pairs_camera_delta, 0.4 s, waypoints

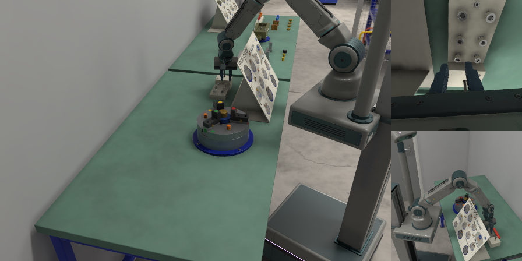R 151 -262 1777, 8 63 77, -99 -3 13, 28. Base. Camera 1679, -4 -84 -55

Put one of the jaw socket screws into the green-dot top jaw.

position x=+2 y=+1 z=+8 rotation rx=+0.2 ry=+0.0 rz=+0.1 | base forward=+0 left=+0 turn_left=+0.0
